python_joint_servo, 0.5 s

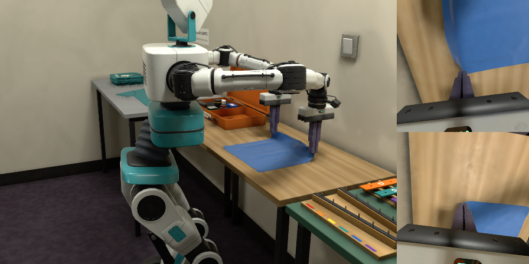R joints 95 23 -105 76 -82 79 -51, 542 -130 46, 0 0 -100, -98 -20 0, 2. L joints 89 32 -96 92 90 -84 -18, 486 136 44, -1 0 -100, -98 -20 1, 2. Torso joints 295. Base. Camera -155 -1478 576, 18 94 -30, 98 -19 -1
right.servo_j([1.655, 0.408, -1.825, 1.320, -1.436, 1.378, -0.885])
right.gripper.move(0.002)
left.servo_j([1.561, 0.551, -1.675, 1.606, 1.570, -1.464, -0.316])
left.gripper.move(0.002)
torso.move(0.295)
base.move(0.000, 0.000, 0.000)

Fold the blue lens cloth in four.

right.servo_j([1.811, 0.603, -1.815, 1.714, -1.389, 1.440, -0.706])
right.gripper.move(0.000)
left.servo_j([1.658, 0.606, -1.606, 1.917, 1.652, -1.563, -0.044])
left.gripper.move(0.000)
torso.move(0.297)
